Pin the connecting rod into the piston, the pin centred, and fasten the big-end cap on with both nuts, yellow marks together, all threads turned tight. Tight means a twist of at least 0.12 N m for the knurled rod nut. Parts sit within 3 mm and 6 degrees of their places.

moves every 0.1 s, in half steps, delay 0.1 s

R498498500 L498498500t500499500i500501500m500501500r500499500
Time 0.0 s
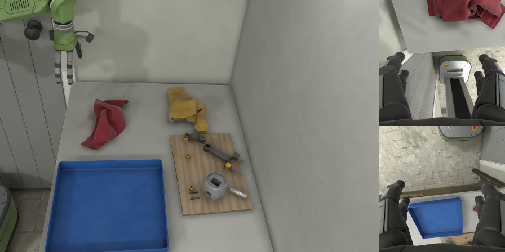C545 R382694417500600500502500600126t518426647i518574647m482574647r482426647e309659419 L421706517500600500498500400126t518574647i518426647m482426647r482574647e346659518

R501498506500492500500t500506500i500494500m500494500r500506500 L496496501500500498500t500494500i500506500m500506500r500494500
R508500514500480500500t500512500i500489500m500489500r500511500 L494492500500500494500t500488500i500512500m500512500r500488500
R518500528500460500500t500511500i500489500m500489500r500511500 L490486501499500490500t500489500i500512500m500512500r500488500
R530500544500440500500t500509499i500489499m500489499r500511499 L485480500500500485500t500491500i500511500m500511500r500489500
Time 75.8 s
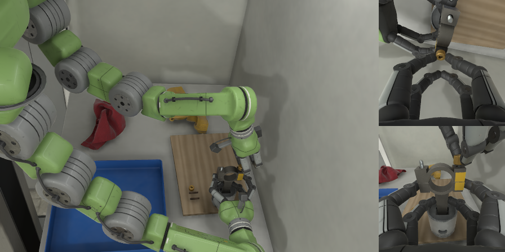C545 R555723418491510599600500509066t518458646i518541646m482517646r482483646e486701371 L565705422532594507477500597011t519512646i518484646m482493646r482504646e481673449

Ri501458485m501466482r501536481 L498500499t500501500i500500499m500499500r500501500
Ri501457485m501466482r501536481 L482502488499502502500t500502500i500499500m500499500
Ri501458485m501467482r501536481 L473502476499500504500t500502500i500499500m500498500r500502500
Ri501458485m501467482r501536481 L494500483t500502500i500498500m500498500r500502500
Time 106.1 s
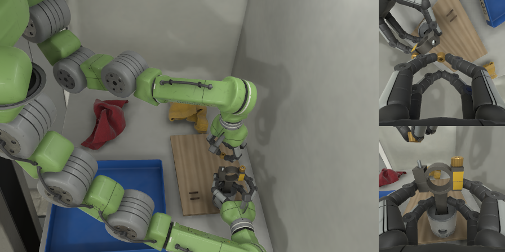C545 R556723418491509599599505509068t518455647i518539646m482516645r482481647e488699371 L549698425509596525414495550011t518512646i518485646m482495645r482506646e477655447

Ri505485498m505486494r504515495 L498514492504472491500e507504486
Ri505485498m505486494r504515495 L498506499501488496500t500492497i500512496m500511495r500489495e503504495
Ri505485498m505486494r504515495 Lt500495498i500507498m500506497r500494497
Ri505485498m505486494r504515495 Lt500496498i500506498m500505498r500495498
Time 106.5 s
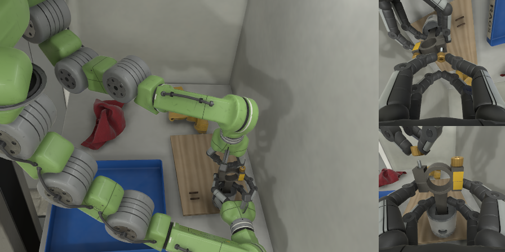C545 R556723418491509599599505509068t518455647i518539646m482516645r482481647e488700371 L549701423508595531404500527011t518512646i518485646m482495645r482506646e478655443

Ri505485498m505486494r504515495 L499500502i500506498
Ri505485498m505486494r504515495
Ri505485498m505486494r504515495 L499500502
Ri505485498m505486494r504515495 L499502502
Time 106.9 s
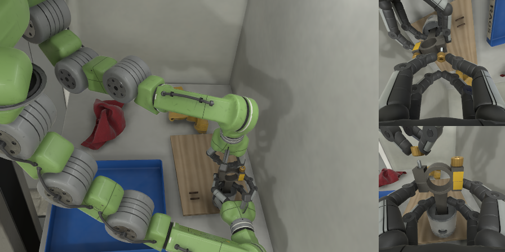C545 R556723418491509599599505509068t518455647i518539646m482516645r482481647e488700371 L549701423508595530404500528012t518513646i518484646m482494646r482506646e479655443

Ri505485498m505486494r504515495
Ri505485498m505486494r504515495 L499500502
Ri505485498m505486494r504515495
Ri505485498m505486494r504515495
Ri505485498m505486494r504515495
Ri505485498m505486494r504515495
Ri504485498m505486494r504515495 L498498500502500500500
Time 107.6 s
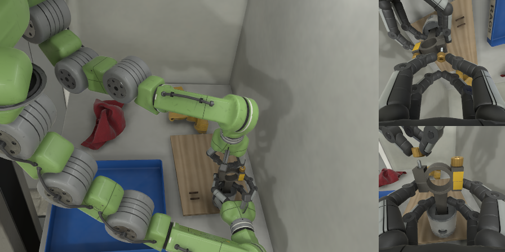C545 R556723418491509599599505509068t518455647i518539646m482516645r482481647e488700371 L549702423508595530404500528012t518513646i518484646m482494646r482506646e479656443

Ri504485498m505486494r504515495 L498500499
Ri504485498m505486494r504515495 L495502497502500500500
Ri504485498m505486494r505515495 L496502499502500500500
Ri504485498m505486494r505515495 L498504500
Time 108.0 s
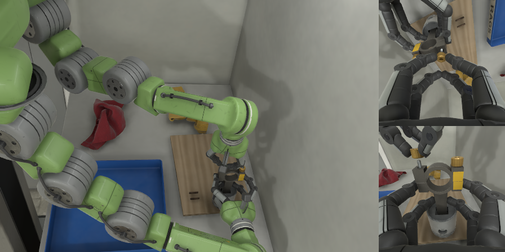C545 R556723418491509599599505509068t518455647i518539646m482516645r482481647e488700371 L549702422509594532404499528012t518513646i518484646m482494646r482506646e478655443

Ri504485498m505486494r505515495 L499506502
Ri504485498m505486494r505515495 L499506502
Ri504485498m505486494r505515495 L499506502
Ri504485498m505486494r505515495 L498508500
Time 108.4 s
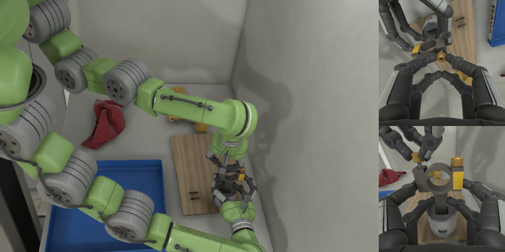C545 R556723418491509599599505509068t518455647i518539646m482516645r482481647e488700371 L549703422509594532404499528012t518513646i518484646m482494646r482506646e478656442

Ri504485498m505486494r505515495
Ri504485498m505486494r505515495 L497504503
Ri504485498m505486494r505515495
Ri504485498m505486494r505515495 L499500502
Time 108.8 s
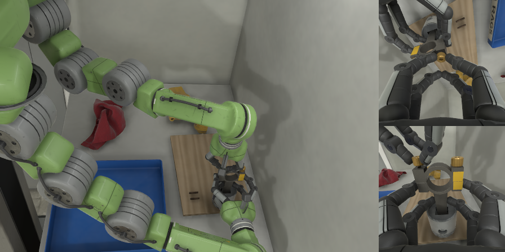C545 R556723418491509599599505509068t518455647i518539646m482516645r482481647e488700371 L549705422509594532404500528012t518512646i518484646m482494646r482506646e478657442

Ri504485498m505486494r505516495
Ri504485498m505486494r505516495
Rt500515499i505479496m505482492r505520493
Rt500525496i505466491m505471484r505531485
Rt500531494i505458486m505464478r504539479
Rt500532493i505457485m505464477r504539478
Ri505458485m505464478r505539479
Ri505458485m505464478r505538479
Ri505458485m505464478r505538479
Ri505458485m505464478r505538479 L499500502500506500500
Ri505458485m505464478r505538479 L500500502500534500500
